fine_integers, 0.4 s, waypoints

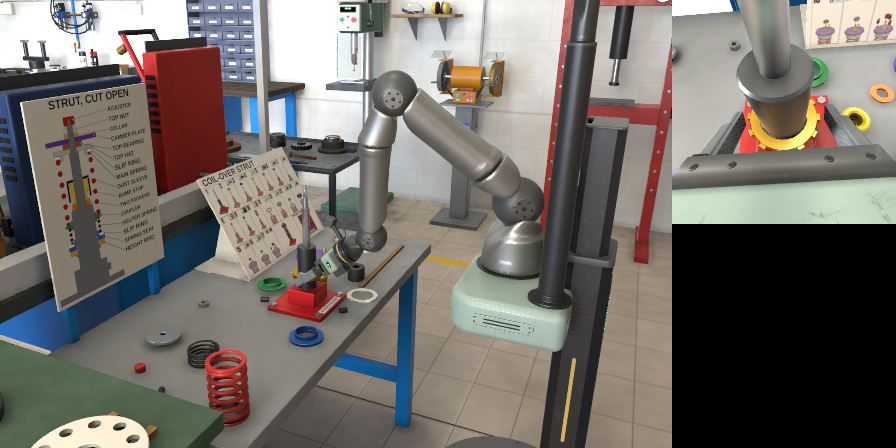R 547 95 811, 80 3 -60, 4 -100 1, 96. Base. Camera -172 1387 1483, 41 -84 -34, -90 -44 -1
54692,9481,81064,-27935,-606,-14055,9604,0,0,0

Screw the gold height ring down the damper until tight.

54868,9590,81163,-24334,-8194,-12385,9604,1,13,1
